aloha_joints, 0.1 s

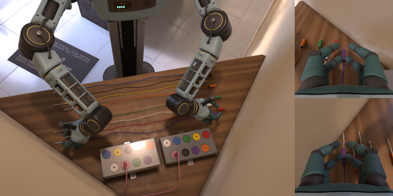R joints 97 27 -124 69 -103 91 53, 565 -337 66, -1 -64 -77, -99 13 -9, 17, tips 19 -17 131, 19 17 131, -19 11 130, -19 -11 130. L joints 92 9 -126 61 -109 100 55, 571 264 68, 8 82 -56, 99 -3 10, 21, tips 19 19 131, 19 -18 131, -19 -12 130, -19 11 129. Torso joints 740. Base. Camera 819 -126 906, -40 13 -91, 22 98 5
[1.598, 0.161, -2.204, 1.072, -1.905, 1.749, 0.958, 0.19, 0.019, 0.019, 0.131, 0.019, -0.018, 0.131, -0.019, -0.012, 0.130, -0.019, 0.011, 0.129, 1.687, 0.473, -2.156, 1.212, -1.792, 1.583, 0.920, 0.16, 0.019, -0.017, 0.131, 0.019, 0.017, 0.131, -0.019, 0.011, 0.130, -0.019, -0.011, 0.130, 0.740, 0.000, 0.000, 0.000]

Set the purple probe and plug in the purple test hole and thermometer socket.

[1.693, 0.240, -2.103, 1.144, -1.830, 1.781, 1.070, 0.20, 0.019, 0.019, 0.131, 0.019, -0.019, 0.131, -0.019, 0.008, 0.120, -0.019, -0.009, 0.119, 1.778, 0.571, -2.078, 1.312, -1.735, 1.594, 1.031, 0.16, 0.019, -0.017, 0.131, 0.019, 0.017, 0.131, -0.019, -0.010, 0.119, -0.019, 0.010, 0.119, 0.740, 0.000, 0.000, 0.000]
